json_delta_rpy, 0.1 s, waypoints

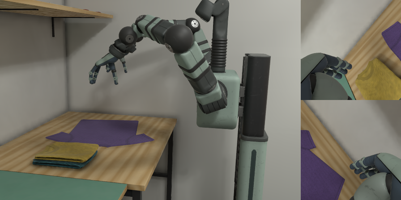R 544 -134 315, 0 0 -100, 100 1 0, 80, tips 13 -6 105, 18 86 105, 3 88 105, -10 86 102. L 483 224 312, 0 0 -100, -100 -1 0, 80, tips 13 6 105, 18 -86 105, 3 -87 105, -10 -87 102. Base. Camera 67 1416 497, 19 -96 -20, -98 -20 2

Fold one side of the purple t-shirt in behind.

{"right": {"position": {"x": -7.8, "y": -11.8, "z": -20.0}, "rotation": {"roll": 0.1, "pitch": -0.2, "yaw": -0.5}, "grip": 0.86, "thumb": {"thumb_x": 0.0, "thumb_y": 11.0, "thumb_z": 2.0}, "index": {"index_x": 0.0, "index_y": -7.0, "index_z": 2.0}, "middle": {"middle_x": 0.0, "middle_y": -1.5, "middle_z": 0.0}, "ring": {"ring_x": 0.0, "ring_y": -2.7, "ring_z": 0.0}}, "left": {"position": {"x": -5.9, "y": -21.6, "z": -20.0}, "rotation": {"roll": 0.1, "pitch": -0.1, "yaw": -0.5}, "grip": 0.84, "thumb": {"thumb_x": 0.0, "thumb_y": -11.0, "thumb_z": 2.0}, "index": {"index_x": 0.0, "index_y": 7.0, "index_z": 2.0}, "middle": {"middle_x": 0.0, "middle_y": 2.0, "middle_z": 1.0}, "ring": {"ring_x": 0.0, "ring_y": 2.7, "ring_z": 0.0}}, "base": {"forward": 0.1, "left": -0.7, "turn_left": 0.0}}
